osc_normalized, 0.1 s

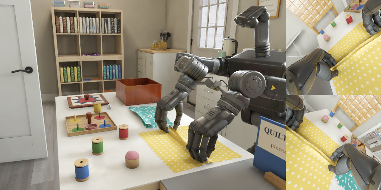R 688 70 15, 0 1 -100, 100 -9 0, 19, tips 15 29 125, 21 63 126, 4 62 126, -12 59 122, -28 62 110. L 723 255 15, 1 0 -100, -96 27 -1, 15, tips 15 -29 124, 21 -58 125, 4 -60 125, -12 -60 122, -28 -62 110. Base. Camera 1148 654 328, -49 -83 -25, -86 51 0

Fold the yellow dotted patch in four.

[0.000, 0.000, 0.000, 0.000, 0.000, 0.000, 0.83, 0.000, 0.000, 0.000, 0.000, -0.010, 0.000, 0.000, -0.011, 0.000, 0.000, -0.010, 0.000, -0.005, -0.013, 0.000, 0.000, 0.000, 0.000, 0.000, 0.000, 0.000, 0.87, 0.000, 0.000, 0.000, 0.000, 0.000, 0.000, 0.000, 0.010, 0.000, 0.000, 0.010, 0.000, 0.000, 0.011, 0.000, 0.000, 0.000, 0.000]
